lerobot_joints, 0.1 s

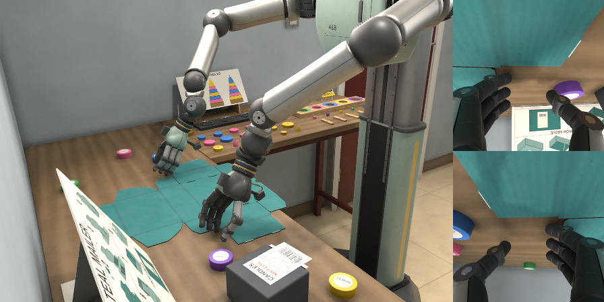R joints 81 34 -121 81 -35 -33 47, 684 -266 33, 56 -15 -81, 10 99 -11, 52, tips 0 -36 145, 23 33 146, 0 34 146, -23 34 146. L joints 81 25 -120 77 -39 -33 50, 696 195 33, 57 12 -81, -5 99 11, 53, tips 0 36 145, 23 -33 146, 0 -35 146, -23 -35 146. Torso joints 832. Base. Camera 1042 947 566, -42 -83 -37, -88 47 -5
{"right_j1.pos": 81.1, "right_j2.pos": 33.6, "right_j3.pos": -120.7, "right_j4.pos": 81.0, "right_j5.pos": -35.4, "right_j6.pos": -33.4, "right_j7.pos": 46.9, "right_grip.pos": 42, "right_thumb_x.pos": 0.0, "right_thumb_y.pos": -35.9, "right_thumb_z.pos": 144.8, "right_index_x.pos": 23.0, "right_index_y.pos": 32.8, "right_index_z.pos": 145.8, "right_middle_x.pos": 0.0, "right_middle_y.pos": 34.2, "right_middle_z.pos": 146.2, "right_ring_x.pos": -23.0, "right_ring_y.pos": 34.2, "right_ring_z.pos": 146.2, "left_j1.pos": 80.9, "left_j2.pos": 24.6, "left_j3.pos": -120.4, "left_j4.pos": 77.0, "left_j5.pos": -38.5, "left_j6.pos": -33.4, "left_j7.pos": 50.5, "left_grip.pos": 42, "left_thumb_x.pos": 0.0, "left_thumb_y.pos": 36.0, "left_thumb_z.pos": 144.8, "left_index_x.pos": 23.0, "left_index_y.pos": -32.6, "left_index_z.pos": 145.8, "left_middle_x.pos": 0.0, "left_middle_y.pos": -34.6, "left_middle_z.pos": 146.3, "left_ring_x.pos": -23.0, "left_ring_y.pos": -34.6, "left_ring_z.pos": 146.3, "t1.pos": 832.5, "forward.pos": 0.0, "left.pos": 0.0, "turn_left.pos": 0.0}

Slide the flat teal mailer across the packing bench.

{"right_j1.pos": 80.9, "right_j2.pos": 33.5, "right_j3.pos": -120.7, "right_j4.pos": 81.2, "right_j5.pos": -35.9, "right_j6.pos": -34.0, "right_j7.pos": 47.2, "right_grip.pos": 42, "right_thumb_x.pos": 0.0, "right_thumb_y.pos": -36.3, "right_thumb_z.pos": 144.9, "right_index_x.pos": 23.0, "right_index_y.pos": 36.8, "right_index_z.pos": 147.8, "right_middle_x.pos": 0.0, "right_middle_y.pos": 34.5, "right_middle_z.pos": 146.3, "right_ring_x.pos": -23.0, "right_ring_y.pos": 34.5, "right_ring_z.pos": 146.3, "left_j1.pos": 80.8, "left_j2.pos": 24.5, "left_j3.pos": -120.5, "left_j4.pos": 77.1, "left_j5.pos": -39.0, "left_j6.pos": -33.5, "left_j7.pos": 50.5, "left_grip.pos": 42, "left_thumb_x.pos": 0.0, "left_thumb_y.pos": 36.4, "left_thumb_z.pos": 144.9, "left_index_x.pos": 23.0, "left_index_y.pos": -35.8, "left_index_z.pos": 146.8, "left_middle_x.pos": 0.0, "left_middle_y.pos": -34.7, "left_middle_z.pos": 146.2, "left_ring_x.pos": -23.0, "left_ring_y.pos": -34.7, "left_ring_z.pos": 146.2, "t1.pos": 831.8, "forward.pos": 0.0, "left.pos": 0.0, "turn_left.pos": 0.0}
